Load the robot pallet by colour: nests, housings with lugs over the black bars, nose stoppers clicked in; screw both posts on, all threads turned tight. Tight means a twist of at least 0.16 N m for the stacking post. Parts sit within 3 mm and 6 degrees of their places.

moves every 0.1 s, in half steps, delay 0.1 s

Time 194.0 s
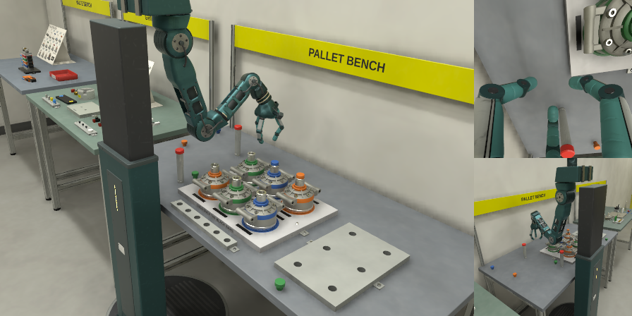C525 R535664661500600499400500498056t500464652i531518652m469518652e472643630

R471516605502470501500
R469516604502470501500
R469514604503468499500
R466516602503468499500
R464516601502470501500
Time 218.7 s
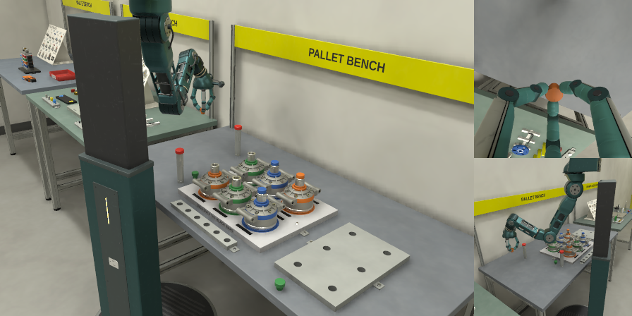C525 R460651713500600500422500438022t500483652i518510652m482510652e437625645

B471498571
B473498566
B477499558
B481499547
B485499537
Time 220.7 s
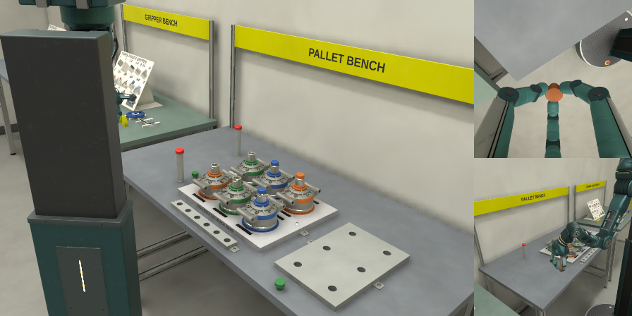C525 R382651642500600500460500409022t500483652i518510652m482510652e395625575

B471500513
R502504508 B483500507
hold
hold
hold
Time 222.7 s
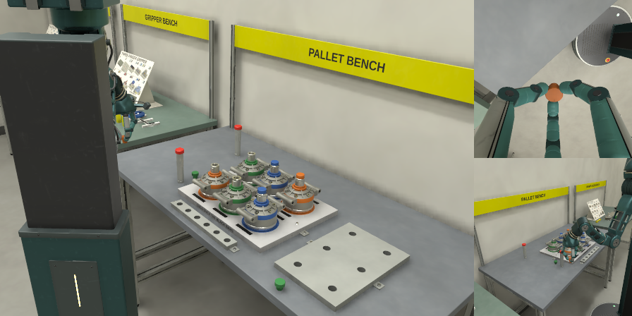C525 R404651622499600500442500418022t500483652i518510652m482510652e401629554

R604498466501526498500
R604498466499526497500
R602498465498526499500
R602498465498526499500
R604498466498526499500
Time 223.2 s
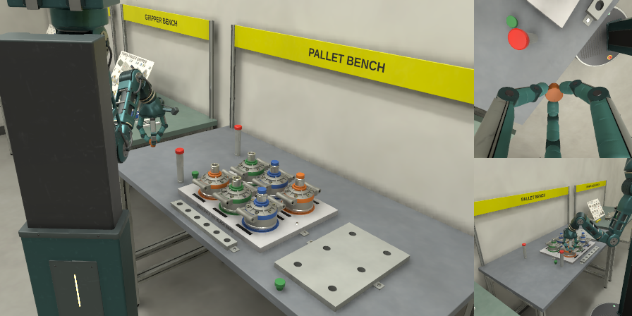C525 R432650613499600500424500435022t500483652i518510652m482510652e410631549

R604498466499526497500
R604498466501526498500
R604498466501526498500
R602498465498526499500
R600500464498526499500
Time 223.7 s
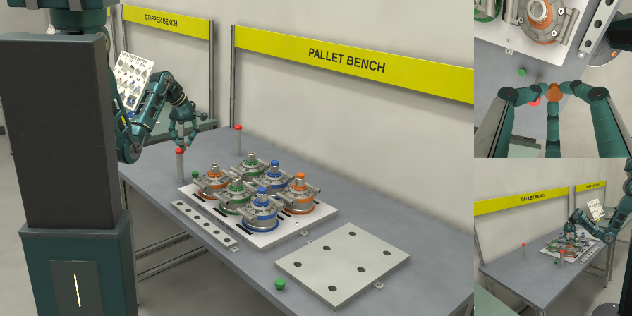C525 R460650604499600501410500455022t500483652i518510652m482510652e419630548

R598504468499526497500
R587510471499522497500
R573514477501518498500
R551522483501512498500
R531526490499508497500
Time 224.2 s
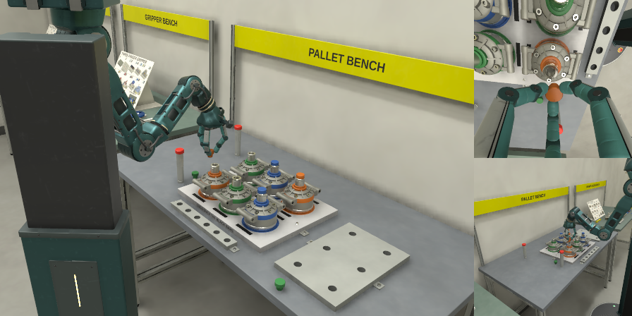C525 R484652596499600501403499475022t500483652i518510652m482510652e429628549

R512524495
R503518499
R500510500500500500500
hold
hold
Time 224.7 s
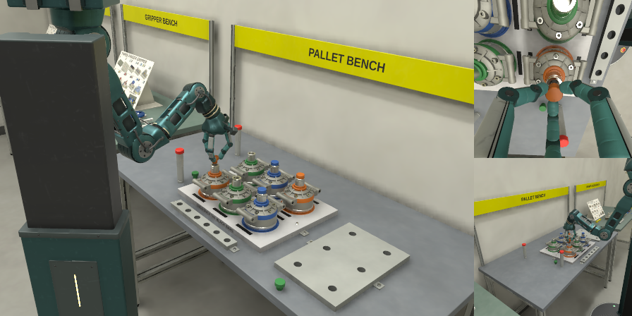C525 R486657595500600500403500477022t500483652i518510652m482510652e429628548

hold
R498502499t500517491i478488488m522489488
R498504499t500526485i468483478m532483478
R499506497t500526484i467482476m533482476
R501508498t500526484i467482476m533482476
R500510500i467482476m533482476
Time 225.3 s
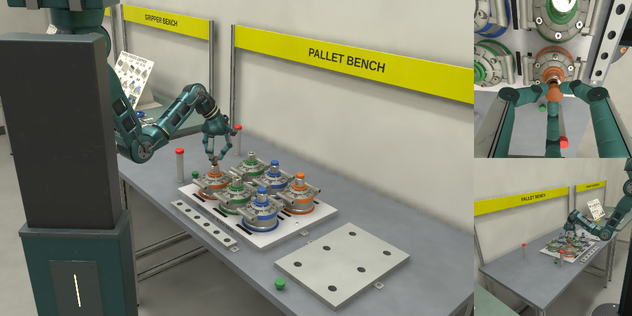C525 R486658594500600500403500477021t500484651i517510652m483510651e428629547

R500512500i467482476m533482476
R500512500
R498512499
R498512499
R499512502
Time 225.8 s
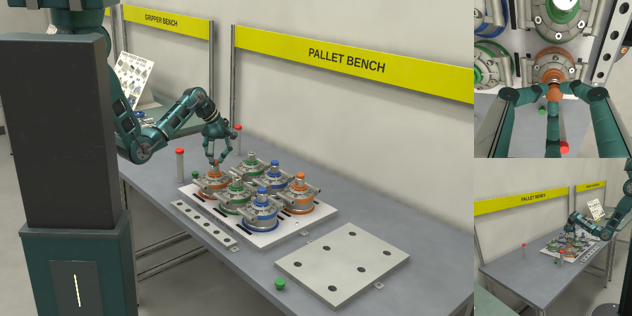C525 R486661594500600500403500477021t500484651i517510652m483510651e428629546

R499510502
R499514502
R499518502i467482476m533483476
R497522501t500525485i467482476m532483477
R497528501i467482477m532483477
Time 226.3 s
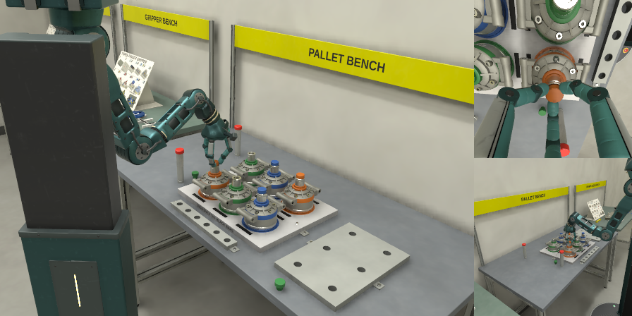C525 R486662594500600501403501477020t500484651i517510651m483510651e428629546

R499532502
R497534501
R497538501
R506504506500500500500
hold
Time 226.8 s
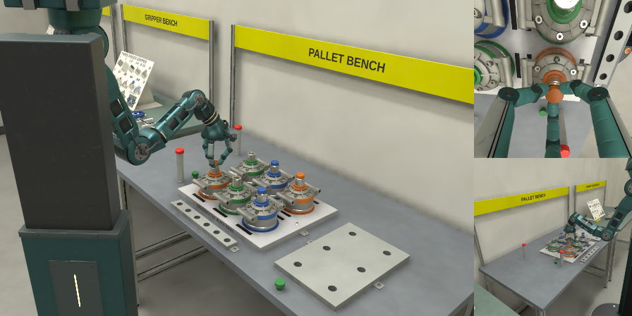C525 R486662594501600501403502477020t500484651i517510651m483510650e427629546

hold
R501506503500500500500
hold
hold
R503504504t500522487i472484481m528484482
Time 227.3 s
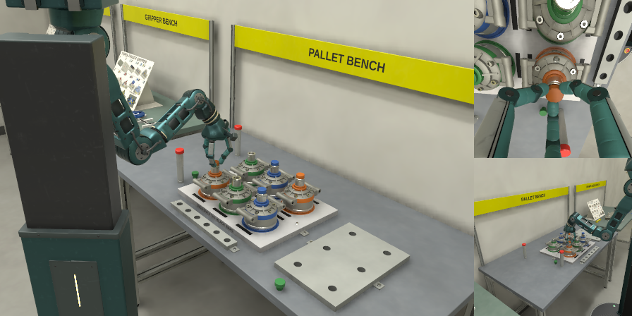C525 R487662595501600501403501477020t500484651i517510651m483510651e427629546

R503500504t500510496i487492494m513493494
Rt500499500i500500501m500500501
R503500504t500499500i501500500m499500500
R503498504t500498500i501500500m499501500
R503494504t500498499i501501499m499501499
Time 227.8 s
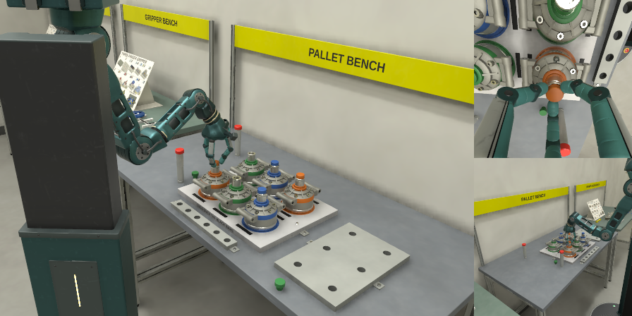C525 R487662595501600501403501477025t500482652i519511652m481511652e428629546

R500476504t500495499i503502499m497502499
R496462507500500500500t500488500i508505499m491505500
R489470519499500502500t500485501i512507500m488507501
R480488535498500503500t500488501i509505501m491505501
R470510550498500503500t500493501m495503501
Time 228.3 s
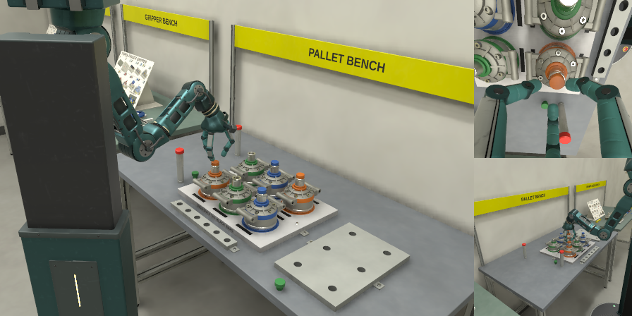C525 R485656599500600501403500477051t500467652i530517652m471517652e429627550

R462528564496500503500
R459542573495500504500
R457552577497500505500
R455558576497500505500
R457560572498500503500
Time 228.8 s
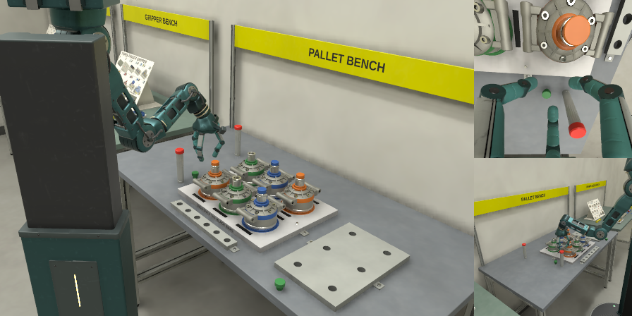C525 R475666616496600497403496477055t500464652i531518652m469518652e428625558

R462558564500500504500
R468554553
R477546540501500503500
R484540528
R491530516500500500500
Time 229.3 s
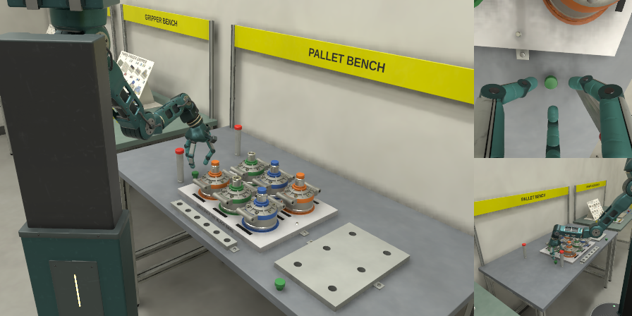C525 R466681631493600495403492477055t500464652i531518652m469518652e427618570

R497518505
R499508502
hold
hold
R501506498t500503500i498499500m502499500
R499514497t500505500i496498500m504498500
